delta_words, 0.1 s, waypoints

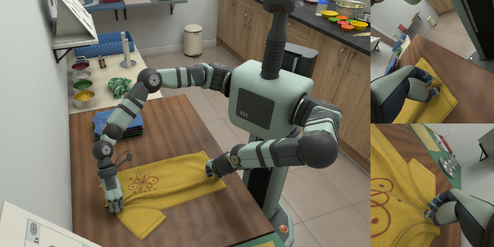R -231 823 623, 0 100 -1, 35 -1 -94, 2, tips 14 36 102, 17 51 104, 4 51 104, -11 49 103. L 114 823 749, 0 100 1, 32 0 -95, 3, tips 13 -35 102, 17 -49 104, 3 -52 104, -11 -50 102. Base. Camera 835, 0 60 80, 100 0 0

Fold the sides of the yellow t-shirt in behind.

R down 2 cw 1 close 2t503521488i499486494m500493497r500499500 L down 2 near 1 tipnear 1 tipright 1 close 3t504474485i499516493m500508497r500501500 B500500500
